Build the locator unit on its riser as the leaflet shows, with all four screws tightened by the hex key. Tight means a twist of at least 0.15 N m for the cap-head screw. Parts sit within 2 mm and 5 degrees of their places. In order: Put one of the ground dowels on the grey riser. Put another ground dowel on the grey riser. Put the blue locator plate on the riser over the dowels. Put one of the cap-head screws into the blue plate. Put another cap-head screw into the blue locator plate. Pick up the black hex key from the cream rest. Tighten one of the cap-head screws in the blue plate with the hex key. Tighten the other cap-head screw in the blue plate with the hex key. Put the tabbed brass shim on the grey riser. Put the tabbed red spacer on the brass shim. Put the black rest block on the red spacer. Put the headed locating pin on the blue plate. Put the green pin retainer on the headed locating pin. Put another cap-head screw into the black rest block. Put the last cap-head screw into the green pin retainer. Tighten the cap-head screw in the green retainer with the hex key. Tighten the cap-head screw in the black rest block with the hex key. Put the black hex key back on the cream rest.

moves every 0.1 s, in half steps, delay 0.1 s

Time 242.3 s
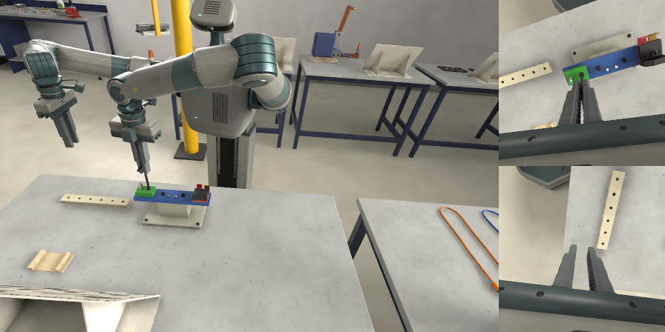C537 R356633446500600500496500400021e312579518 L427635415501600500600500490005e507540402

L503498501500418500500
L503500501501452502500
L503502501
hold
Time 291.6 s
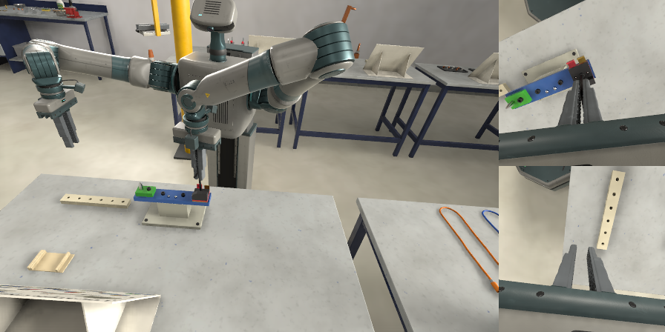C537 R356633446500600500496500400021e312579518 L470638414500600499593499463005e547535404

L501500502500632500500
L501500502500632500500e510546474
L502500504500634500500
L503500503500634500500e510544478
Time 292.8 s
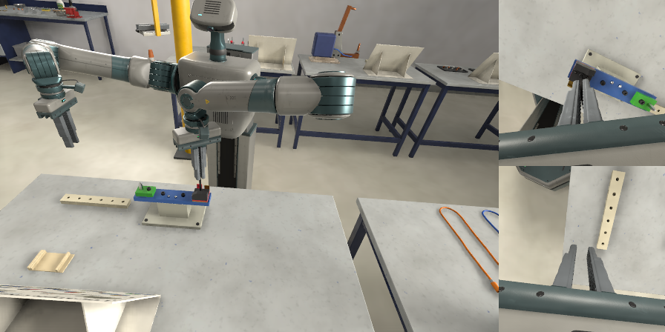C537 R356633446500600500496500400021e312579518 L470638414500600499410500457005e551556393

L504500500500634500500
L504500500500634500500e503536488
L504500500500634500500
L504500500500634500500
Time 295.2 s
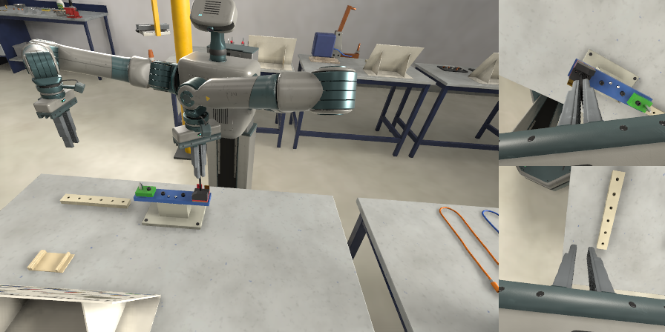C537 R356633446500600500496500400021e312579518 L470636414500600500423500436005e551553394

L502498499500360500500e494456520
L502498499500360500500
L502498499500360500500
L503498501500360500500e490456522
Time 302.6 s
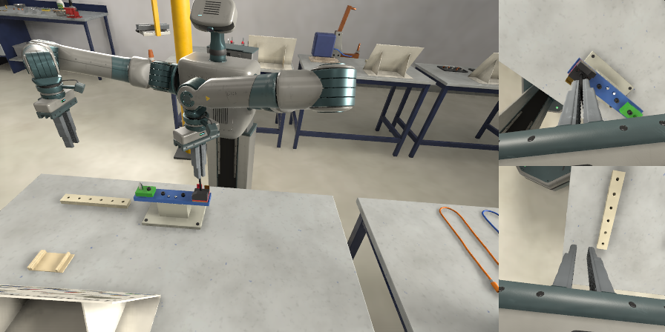C537 R356633446500600500496500400021e312579518 L470636414500600500437500422005e551552395

L502498499500360500500
L502498499500360500500
L503498501501360502500e493458523
L503498501501360502500
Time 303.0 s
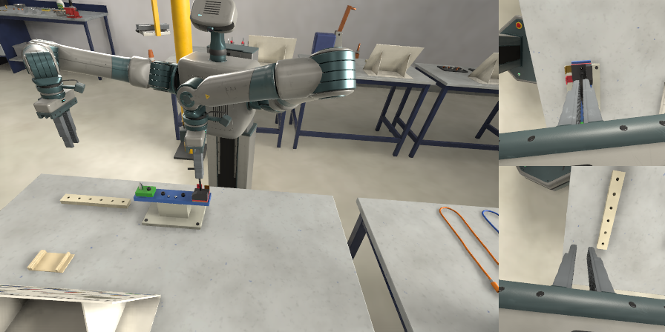C537 R356633446500600500496500400021e312579518 L470636414501600500513500401005e550545398

L504498498498360501500
L504498500500360500500e486454528
L504498500500360500500
L503498501500360500500
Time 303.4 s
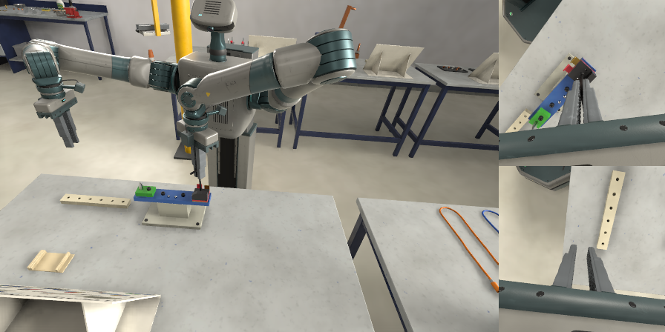C537 R356633446500600500496500400021e312579518 L470636413500600500581500441005e549537402

L503498501500360500500e479450533
L504498500498360501500
L504498500498366501500e475446542
L505498502498388501500
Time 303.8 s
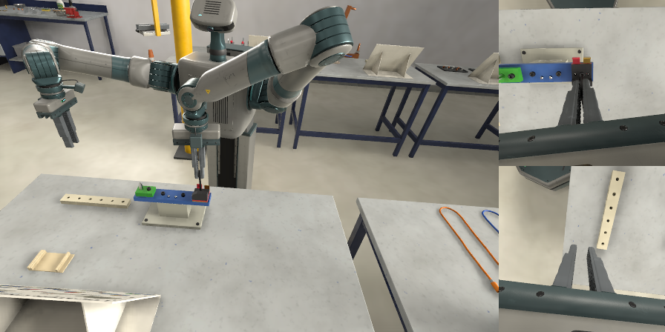C537 R356633446500600500496500400021e312579518 L470636413500600500598500519005e545529408

L504498500501418502500
L503500501501452502500
L504502500
hold
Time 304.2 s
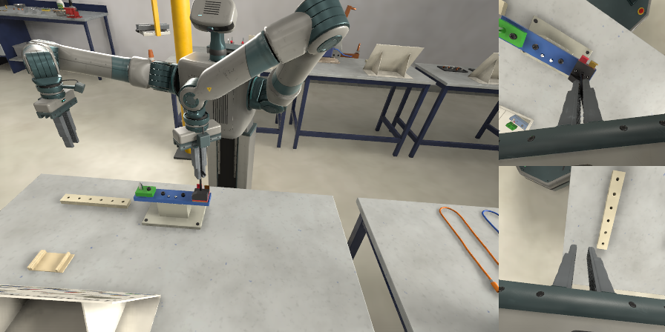C537 R356633446500600500496500400021e312579518 L471636413500600500580500560005e543523413

hold
L501500502
hold
hold
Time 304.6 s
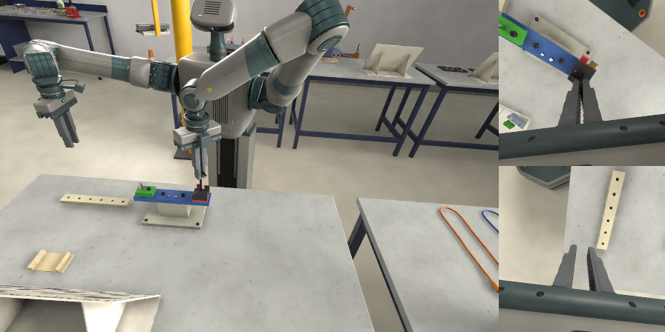C537 R356633446500600500496500400021e312579518 L471636413500600500579500561005e542523413

hold
L503500503500498500500
L503502503
L503506503
L503510501
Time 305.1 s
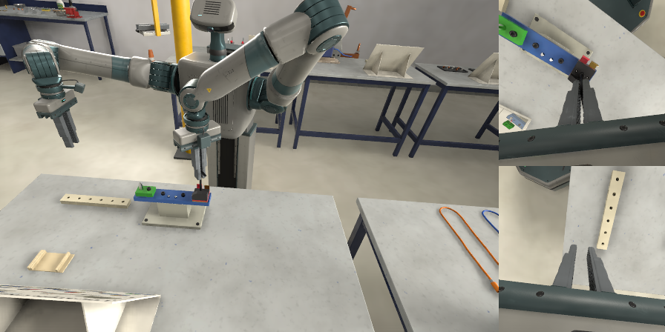C537 R356633446500600500496500400021e312579518 L471637413500600500579500562005e542523413

hold
hold
hold
L503500501500546500500e506518484
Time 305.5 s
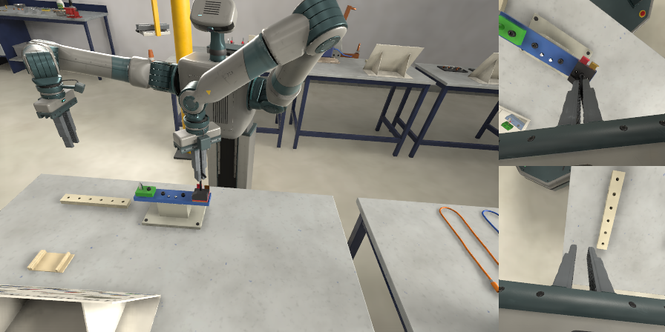C537 R356633446500600500496500400021e312579518 L470638413500600500579500562005e541523412

L501500502500592500500
L500500500500628500500
L500500500500638500500e522558455
L501500502501640502500
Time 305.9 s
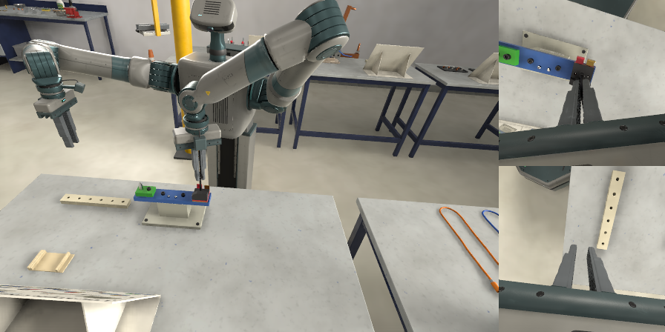C537 R356633446500600500496500400021e312579518 L470638414500600500596500526005e543527409

L501500502501642502500e519554463
L501500502500642500500
L501500502500642500500
L501500502500642500500e511552469
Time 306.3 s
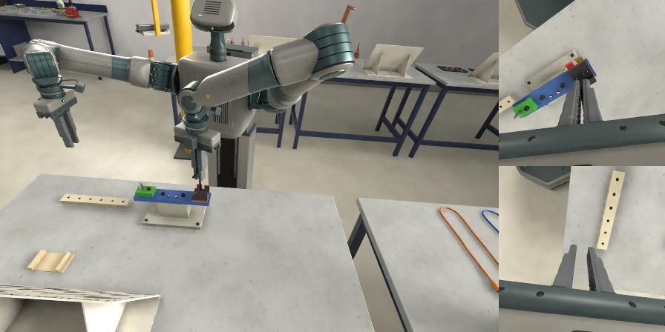C537 R356633446500600500496500400021e312579518 L470638414500600500585500448005e547536403

L501500502500642500500
L502500504500642500500e509546474
L502500504500642500500
L503500503501642502500e508546479
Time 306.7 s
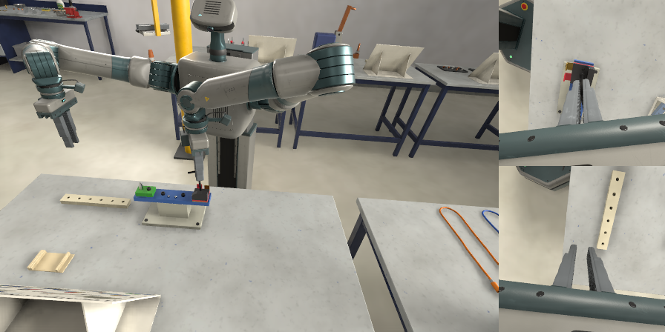C537 R356633446500600500496500400021e312579518 L470638414501600500520500402005e549544398

L503500503501642502500
L503500503501642502500e507542482
L503500503500636500500
L503500503500612500500
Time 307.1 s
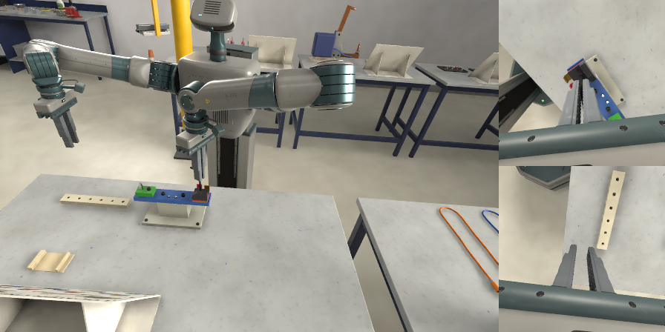C537 R356633446500600500496500400021e312579518 L470638414500600500442500419005e551552395

L503500501500582500500
L501500502498548501500
hold
hold
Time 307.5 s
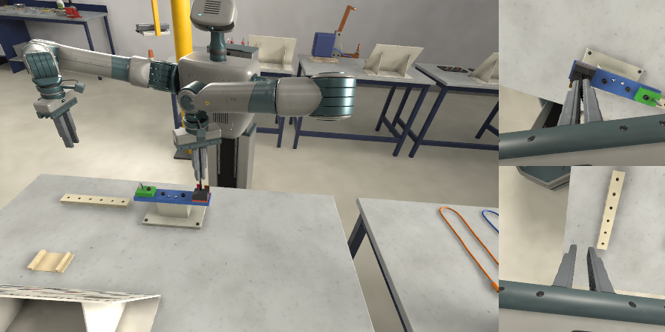C537 R356633446500600500496500400021e312579518 L470638414501600501409501459006e551556393

hold
hold
R522494486501514497504 L501500502499476503500e498492505
R544490470501532493500 L501496502499454503500
